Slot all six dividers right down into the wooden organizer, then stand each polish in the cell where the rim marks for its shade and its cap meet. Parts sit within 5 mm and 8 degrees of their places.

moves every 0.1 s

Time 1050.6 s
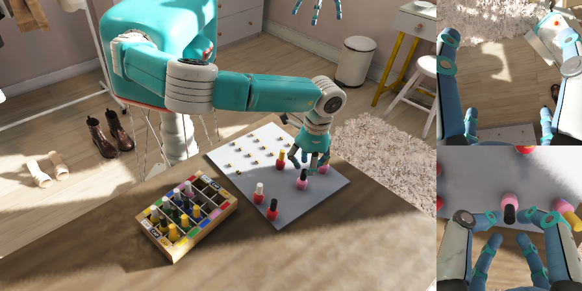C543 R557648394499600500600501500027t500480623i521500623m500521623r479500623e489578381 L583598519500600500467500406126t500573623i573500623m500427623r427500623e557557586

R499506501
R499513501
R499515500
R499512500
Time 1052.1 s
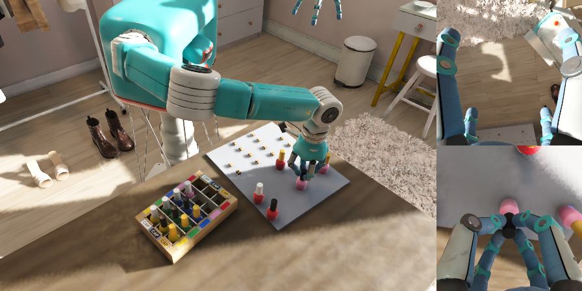C543 R557655394499600500600501500013t500486623i514500624m500513624r486500623e490581380 L583598519500600500467500406126t500573623i573500623m500427623r427500623e557557586

Rt500501500i498500499m500498499r501500500
Rt500506497i490500495m500489494r509500495
Rt500511493i482500489m500481488r517500489
Rt500516490i476500484m500476484r522500485
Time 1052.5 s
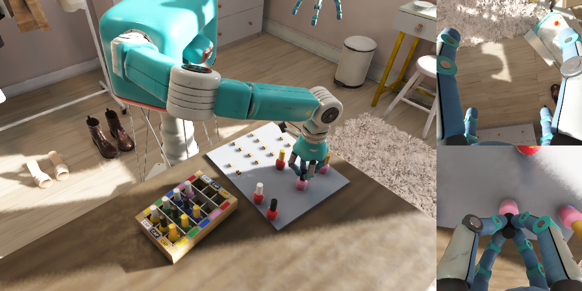C543 R557655394499600500600501500010t500487623i512500623m500512623r488500622e490581380 L583598519500600500467500406126t500573623i573500623m500427623r427500623e557557586

R499499501t500515491i477500485r521500487
R499496501
R499490500t500514492
R498480499
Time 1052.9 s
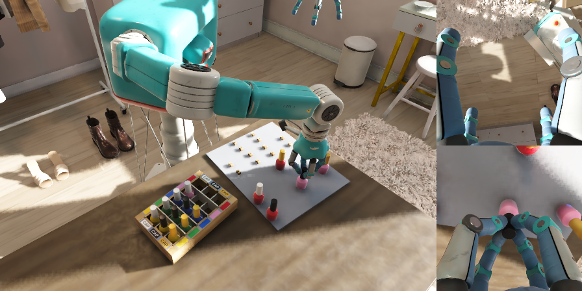C543 R557653394499600500600501500010t500488622i512500623m500511623r488500622e489581380 L583598519500600500467500406126t500573623i573500623m500427623r427500623e557557586

R495470499
R485463497e483479494
R470461493
R455467489
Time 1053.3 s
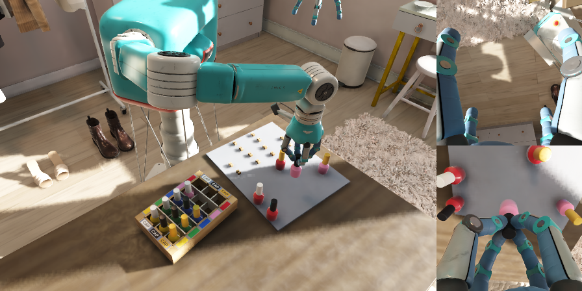C543 R548638392500600499600500500010t500488622i512500623m500511623r488500622e481573377 L583598519500600500467500406126t500573623i573500623m500427623r427500623e557556586

R446480487
R442491486
R441496486
R440498485
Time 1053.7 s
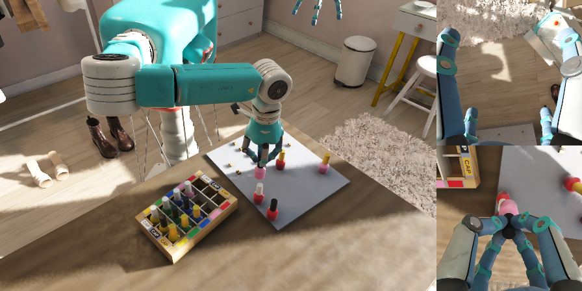C543 R523634386500600499600500500010t500488622i512500623m500511623r488500622e457570370 L583598519500600500467500406126t500573623i573500623m500427623r427500623e557556586

R441499486
R441499486
R441500485
R445505486
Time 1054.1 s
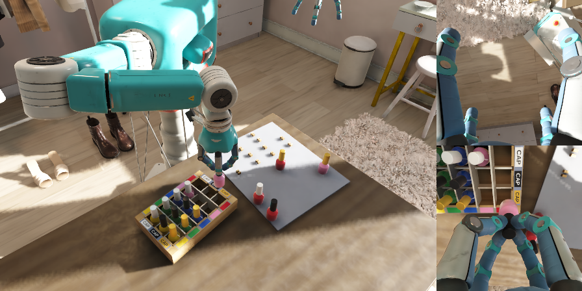C543 R497635381500600499600500500010t500488622i512500623m500511623r488500622e430571370 L583597519500600500467500406126t500573623i573500623m500427623r427500623e557556586

R454513489
R468517492
R485516496
R496511499
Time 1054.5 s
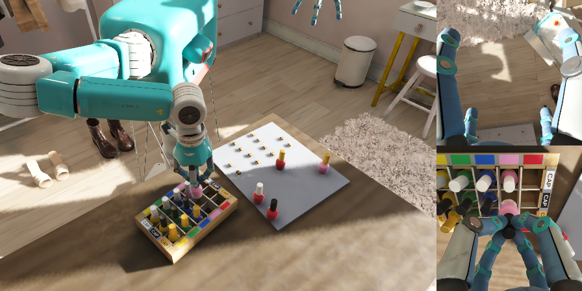C543 R486642378499600499600501500010t500488622i512500623m500511623r488500622e416572374 L583597519500600500467500406126t500573623i573500623m500427623r427500623e557556586

hold
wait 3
R500499500
Rt500514491m501478486r520500488
R500499500
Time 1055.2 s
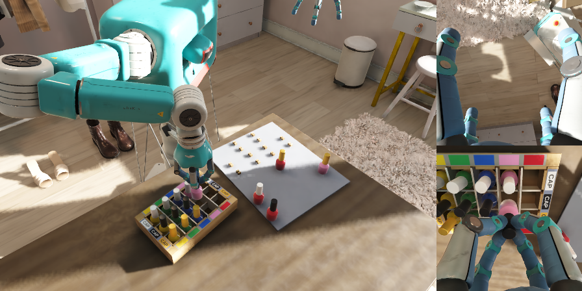C543 R486643378499600499600501500010t500488622i512500623m500511623r488500622e417572373 L583597519500600500467500406126t500573623i573500623m500427623r427500623e557556586

hold
hold
hold
R500501501501500499500
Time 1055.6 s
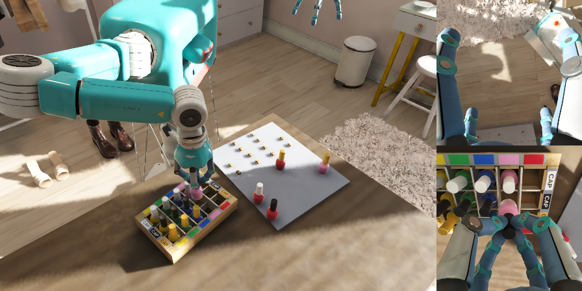C543 R486643378499600500600501500010t500488622i512500623m500511623r488500622e417572373 L583597519500600500467500406126t500573623i573500623m500427623r427500623e557556586

R500504501502500499500
R499506500
R499508500
R499511500
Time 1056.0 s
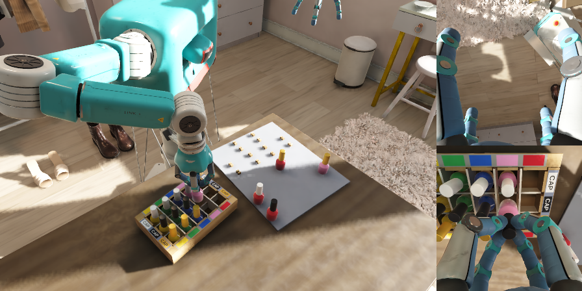C543 R486646378500600501600500500010t500488622i512500623m500511623r488500622e417572373 L583597519500600500467500406126t500573623i573500623m500427623r427500623e557556586

R499514500
R500515500
R500513500
R499511500
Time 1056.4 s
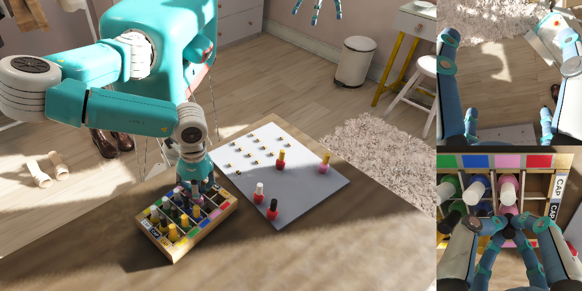C543 R486653378500600501600500500010t500488622i512500623m500511623r488500622e419573372 L583598519500600500467500406126t500573623i573500623m500427623r427500623e557556586

R499507500
R499503500
hold
hold
hold
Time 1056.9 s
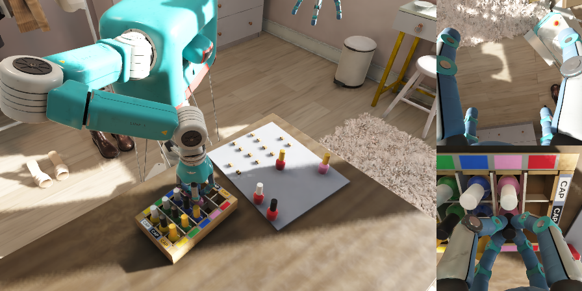C543 R486655378500600501600500500010t500488622i512500623m500511623r488500622e420573372 L583597519500600500467500406126t500573623i573500623m500427623r427500623e557556586

hold
hold
R499500501
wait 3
Rt500507497i488500494m501488494r511500495
Rt500500501i499500500m500499500r501500500
Rt500498500i501500500m500501500r499500500
Rt500498500i503500500m500503500r497500500
Rt500497499i503500499m500504499r497500499
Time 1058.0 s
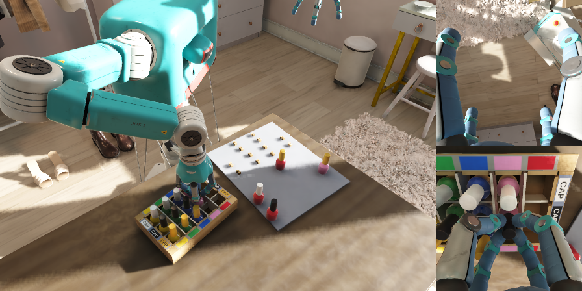C543 R486655378500600501600500500015t500485623i514500623m500514623r486500623e420573372 L583598519500600500467500406126t500573623i573500623m500427623r427500623e557556586

Rt500494500i507500500m500508500r494500500
Rt500494500m500507500r494500500
hold
Rm500502500
Rr499500501
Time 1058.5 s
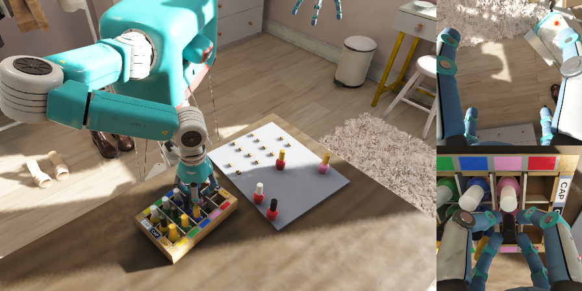C543 R486655378500600501600500500028t500479623i520500623m500521623r480500623e420573372 L583597519500600500467500406126t500573623i573500623m500427623r427500623e557556586

R500495500t500500501
R500489500
R504481502
R511474505
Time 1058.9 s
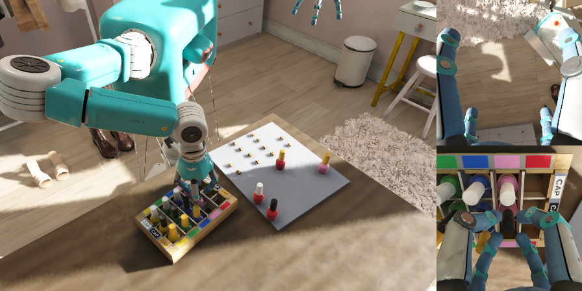C543 R487651379500600501600500500028t500479623i521500623m500521623r480500623e419573372 L583597519500600500467501406126t500573623i573500623m500427623r427500623e557556586

R524474510
R541481515
R553488519e557497491
R557494521e563494496
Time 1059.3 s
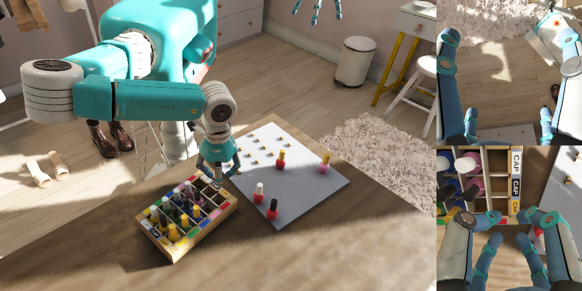C543 R503643384500600501600500500028t500479623i521500623m500521623r480500623e435572369 L583598519500600500467501406126t500573623i573500623m500427623r427500623e557556586

R557497522499500499500e564495502
R556499522e563498507
R556499521
R557498522
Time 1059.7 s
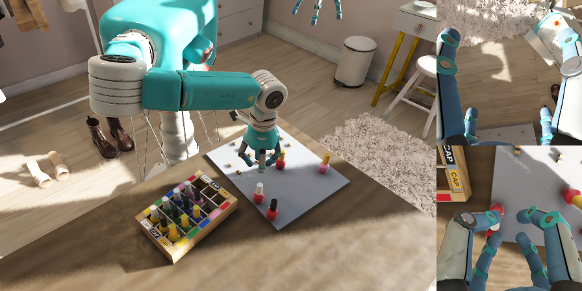C543 R529642392500600501600500500028t500479623i521500623m500521623r480500623e462571371 L583597519500600500467501406126t500573623i573500623m500427623r427500623e557557586

R556499522499500500500
R556498522
R556499522
R557499522e551509534
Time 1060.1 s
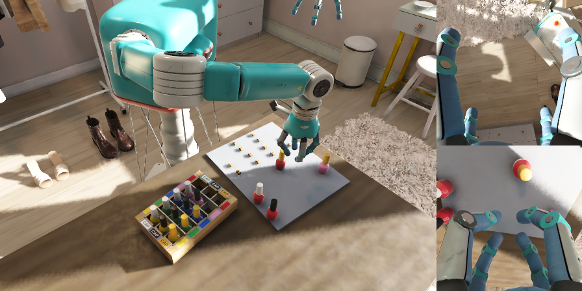C543 R554643401499600500600501500028t500479623i521500623m500521623r480500623e487574381 L583597519500600500467501406126t500573623i573500623m500427623r427500623e557557586

R553502520e547510537
R547506517
R533511512
R517512506
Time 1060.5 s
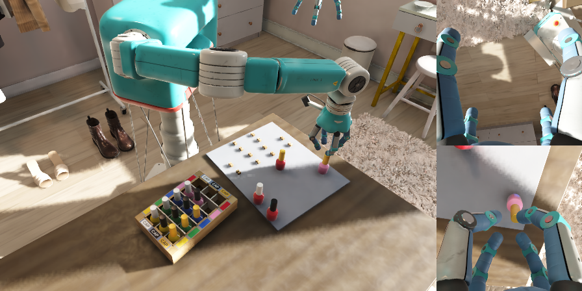C543 R574646408499600500600501500028t500479623i521500623m500521623r480500623e505580395 L583598519500600500467500406126t500573623i573500623m500427623r427500623e557556586

R506509502
hold
hold
hold
hold
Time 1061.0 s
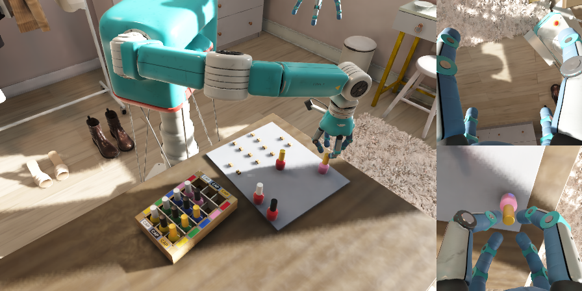C543 R576649409500600500600500500028t500479623i521500623m500521623r480500623e506582396 L583597519500600500467500406126t500573623i573500623m500427623r427500623e557556586

hold
R499498499
hold
R499498500
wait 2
R499503500
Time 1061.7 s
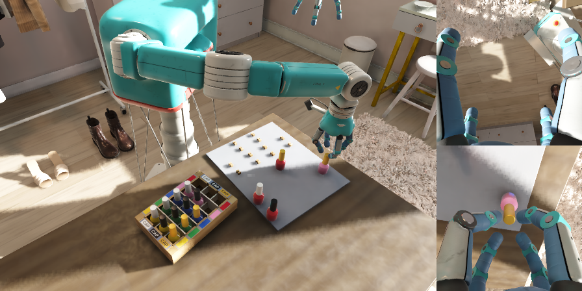C543 R576649408500600500600500500028t500479623i521500623m500521623r480500623e506582396 L583598519500600500467500406126t500573623i573500623m500427623r427500623e557556586

R499507501
R499511501
R499511500
R499509500
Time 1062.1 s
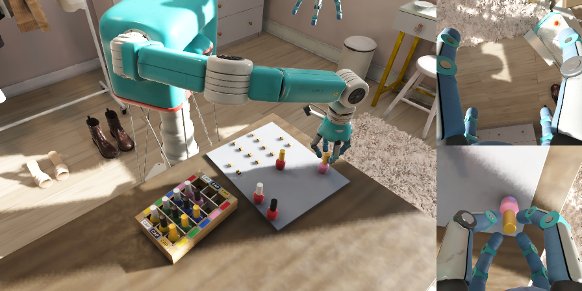C543 R576654408500600500600500500028t500479623i521500623m500521623r480500623e506584396 L583598519500600500467500406126t500573623i573500623m500427623r427500623e557556586

R499507500
hold
hold
hold
Rt500506500i494500500m500495500r506500500
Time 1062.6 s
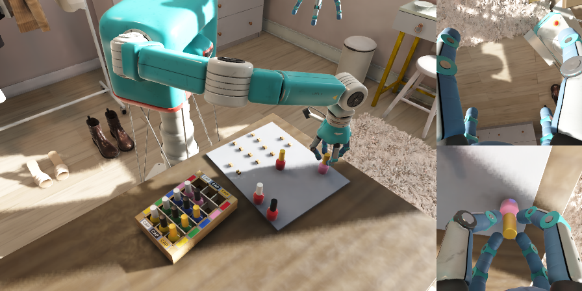C543 R576655408500600500600500500027t500479623i521500623m500521623r480500623e507585396 L583598519500600500467500406126t500573623i573500623m500427623r427500623e557556586

hold
Rt500506500m500495500r506500500
Rt500506500i494500500m500495500r506500500
Rt500506500i494500500m500495500r506500500
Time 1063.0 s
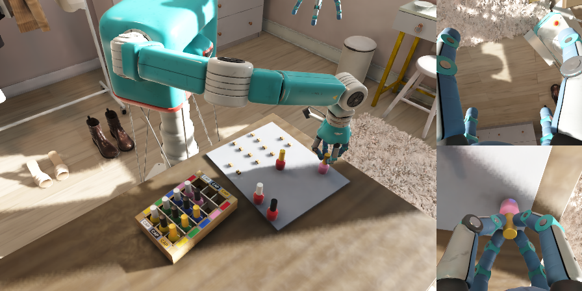C543 R576655408500600500600500500015t500487624i514500624m500515623r486500624e507585396 L583598519500600500467500406126t500573623i573500623m500427623r427500623e557556586

Rt500506500i494500500m500495500r506500500
Rt500502499i497500499m500497499r504500499
Rt500508495i488500493m500489494r512500493
Rt500513491i480500487m500481488r520500487
Rt500517489i476500483m500477484r524500483
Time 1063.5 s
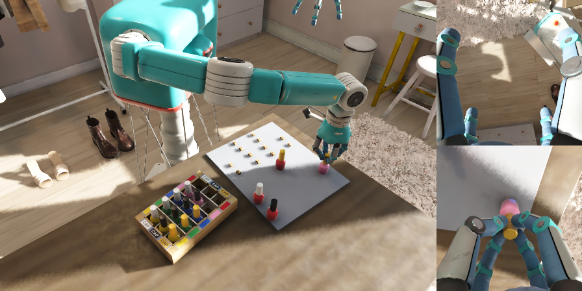C543 R576655408500600500600500500011t500489623i513500624m500513623r488500624e507585396 L583598519500600500467500406126t500573623i573500623m500427623r427500623e557556586

R499496501i477500484m500477485r523500484
R499490501t500515491i477500485m500478486r522500485
R497479499
R494468498e494482496
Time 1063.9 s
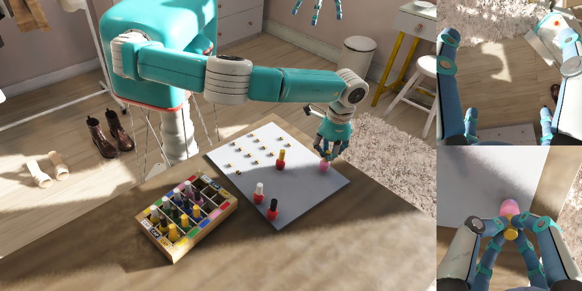C543 R575651408500600500600500500010t500490623i512500623m500513623r489500623e506583396 L583598519500600500467500406126t500573623i573500623m500427623r427500623e557556586

R483461493e483474487
R468461486e470472475
R455469479e459476467
R447482475e452483465
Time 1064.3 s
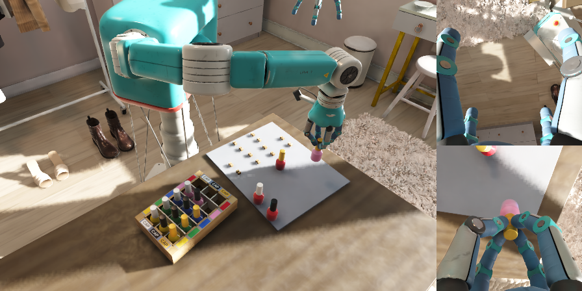C543 R563636403500600500600500500010t500490623i512500623m500513623r489500623e494572386 L583597519500600500467500406126t500573623i573500623m500427623r427500623e557556586

R444492474
R443497474
R442498473
R442499473
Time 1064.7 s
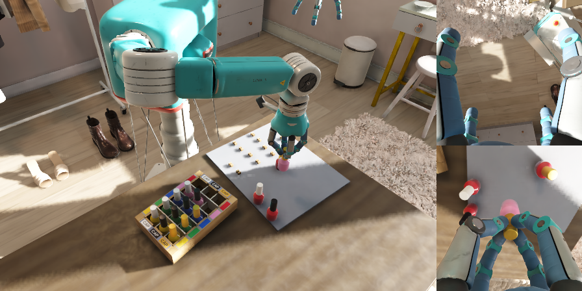C543 R538635392501600500600499500010t500490623i512500623m500513623r489500623e469569373 L583597519500600500467500406126t500573623i573500623m500427623r427500623e557557586

R442499474
R442498474
R442498473
R443500473
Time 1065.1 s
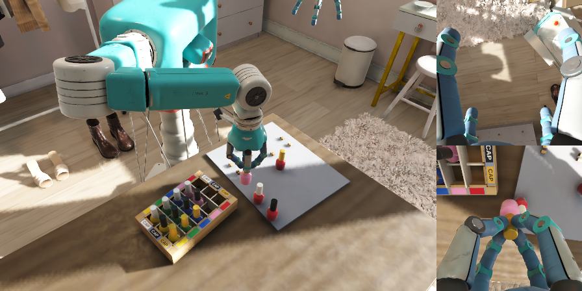C543 R513635381501600500600499500010t500490623i512500623m500513623r489500623e443570369 L583597519500600500467500406126t500573623i573500623m500427623r427500623e557557586

R447505475
R455512479
R468517485
R483517492500500501500
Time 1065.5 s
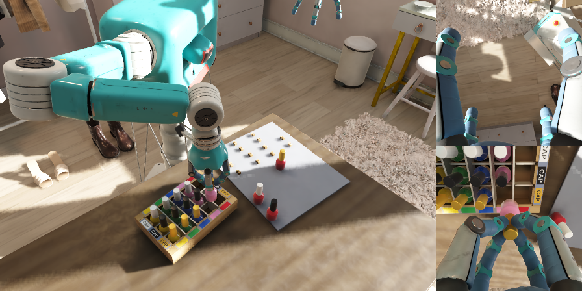C543 R493640372500600500600500500010t500490623i512500623m500513623r489500623e423572371 L583597519500600500467500406126t500573623i573500623m500427623r427500623e557557586

R495511498
R500504500
hold
hold
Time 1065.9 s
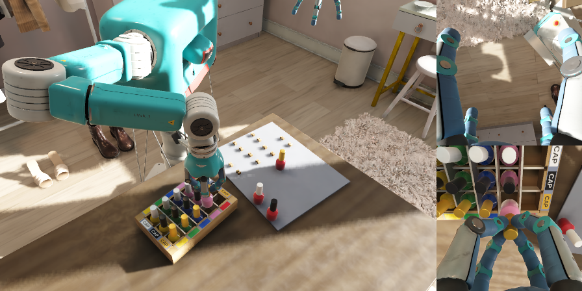C543 R492643372500600500600500500010t500490623i512500623m500513623r489500623e423573371 L583597519500600500467501406126t500573623i573500623m500427623r427500623e557557586

R499501500
R498503499500500499500
R498505500
R499507500
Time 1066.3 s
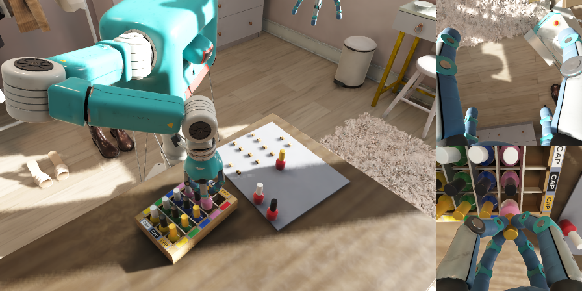C543 R492645372500600500600500500010t500490623i512500623m500513623r489500623e422573371 L583597519500600500467501406126t500573623i573500623m500427623r427500623e557557586

R500511500
R500514500
R499514500
R499513500
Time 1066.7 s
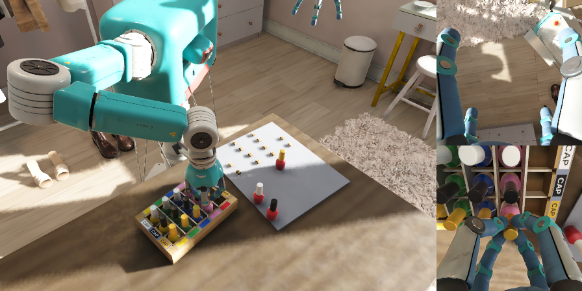C543 R492651371500600500600500500010t500490623i512500623m500513623r489500623e424574371 L583597519500600500467500406126t500573623i573500623m500427623r427500623e557557586

R499511500
R499508500
hold
Ri477501486m501478486r522501486
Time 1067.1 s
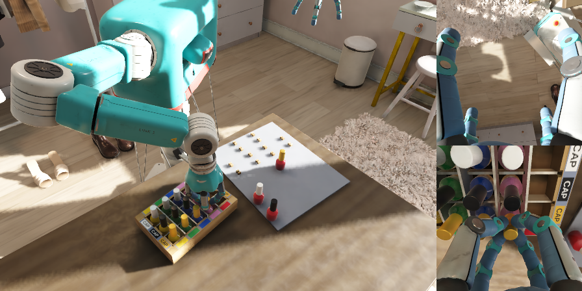C543 R492655371500600500600500500010t500490623i512500623m500513623r489500623e425574370 L583597519500600500467500406126t500573623i573500623m500427623r427500623e557557586

hold
Ri477501485m501478485r522501485
Ri477501485m501478486r522501486
Ri477501485m501478486r522501486
R500499501i477501485m501478486r522501486
Ri477501485m501478486r522501486
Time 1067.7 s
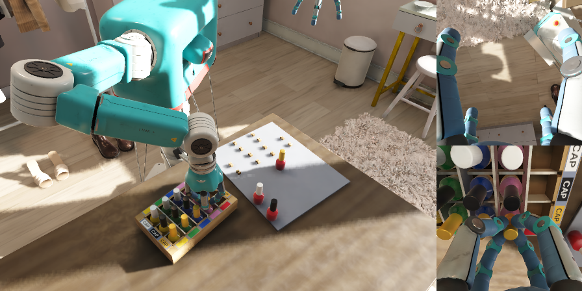C543 R492655372500600500600500500010t500490623i512500623m500513623r489500623e425574370 L583597519500600500467500406126t500573623i573500623m500427623r427500623e557557586

Ri477501485m501478486r522501486
Ri477501485m501478486r522501486
Ri477501485m501478486r522501486
Rt500514492i477501485m502478486r522501486
Rt500507496i487501493m501488494r512501494
Rt500501500i499500500m500499500r501500500
Rt500499500i501500500m500501500r499500500
Rt500497500i503500500m500502500r498500500
Rt500496499i503500499m500503499r497500499
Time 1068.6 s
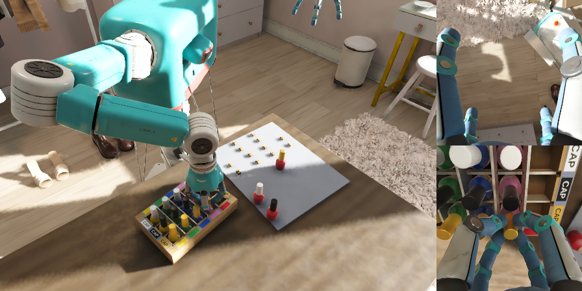C543 R492654372500600500600500500015t500487623i515500624m500515623r487500624e425574370 L583597519500600500467500406126t500573623i573500623m500427623r427500623e557557586

Rt500492499i507500499m500507499r492500499
Rt500493500m500507500
Rm500504500
Ri502500500
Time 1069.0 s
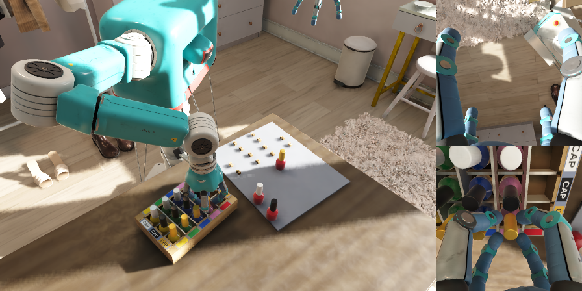C543 R492655372500600500600500500028t500480623i521500623m500521623r479500623e425574370 L583597519500600500467500406126t500573623i573500623m500427623r427500623e557557586

hold
R500496500
R500490500
R502482501
R506475503
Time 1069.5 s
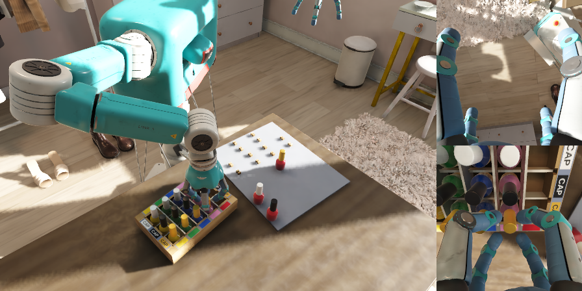C543 R493651372500600500600500500028t500479623i521500623m500521623r479500623e424574370 L583597519500600500467501406126t500573623i573500623m500427623r427500623e557557586

R519474507
R535479513e535494495
R548487517500500501500
R552495518
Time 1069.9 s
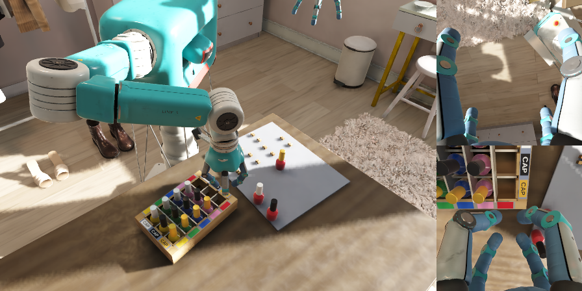C543 R507642376500600500600500500028t500479623i521500623m500521623r479500623e437571369 L583597519500600500467500406126t500573623i573500623m500427623r427500623e557556586

R549502518
R542507515500500500500
R530510511
R514512506
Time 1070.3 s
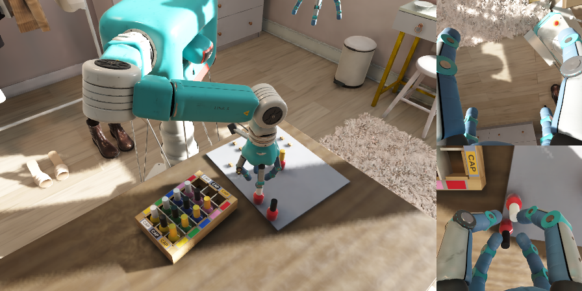C543 R525646382499600500600501500028t500479623i521500623m500521623r479500623e457573369 L583598519500600500467500406126t500573623i573500623m500427623r427500623e557556586

R503509502
hold
hold
hold
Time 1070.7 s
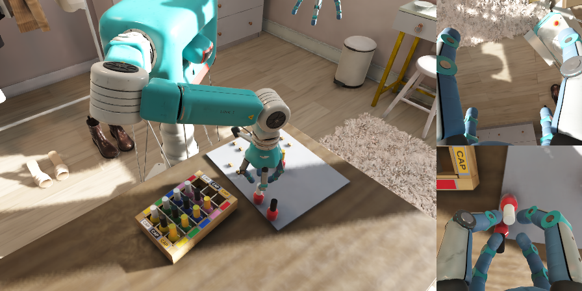C543 R526648382499600500600501500028t500479623i521500623m500521623r479500623e459574369 L583597519500600500467500406126t500573623i573500623m500427623r427500623e557556586

R499503500
R499508500e504500501
R499511500
R500510500
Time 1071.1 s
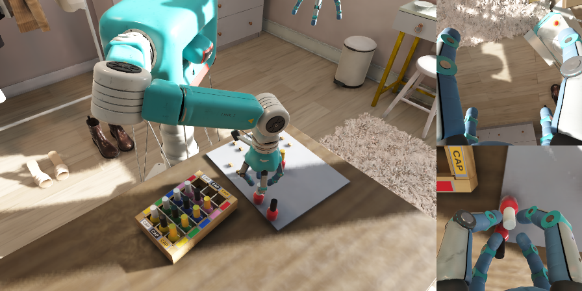C543 R526652382499600500600501500028t500479623i521500623m500521623r479500623e460574369 L583598519500600500467500406126t500573623i573500623m500427623r427500623e557556586

R499509500
R499507500
hold
R500500500
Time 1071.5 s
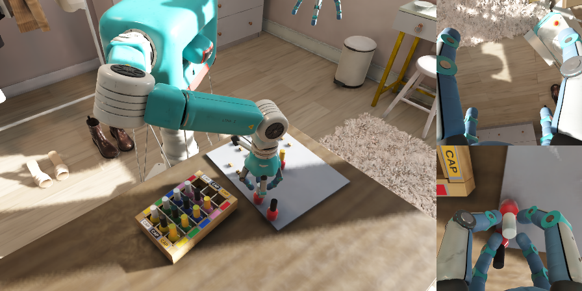C543 R526655382499600500600501500028t500479623i521500623m500521623r479500623e461575369 L583598519500600500467500406126t500573623i573500623m500427623r427500623e557556586

hold
R499499501
Rt500504500i497500500m500497500r504500500
Rt500505500i496500500m500496500
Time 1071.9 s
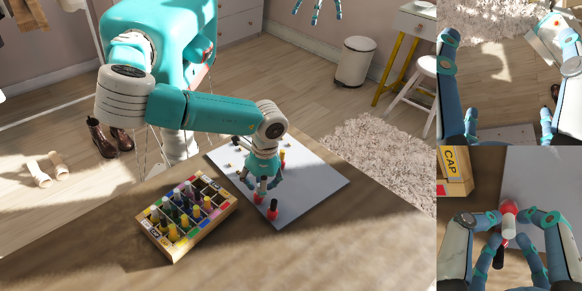C543 R526655382499600500600501500025t500481623i520500623m500520623r480500623e461575369 L583598519500600500467500406126t500573623i573500623m500427623r427500623e557556586

Rt500505500r504500500
Rt500505500i496500500m500496500r505500500
Rt500505500i496500500m500496500r505500500
Rt500505500i496500500m500496500r505500500
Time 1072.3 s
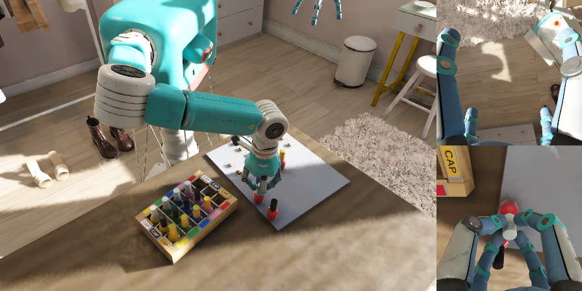C543 R526655382499600500600501500015t500487623i516500623m500516623r485500623e461575369 L583597519500600500467500406126t500573623i573500623m500427623r427500623e557556586

Rt500505500i495500500m500496500r505500500
Rt500500499i495500500m500500501r505500500
Rt500499500i495500500r500500499
Rt500507497i492500496m500491496r509500495
Rt500513493i484500490m500483490r517500489
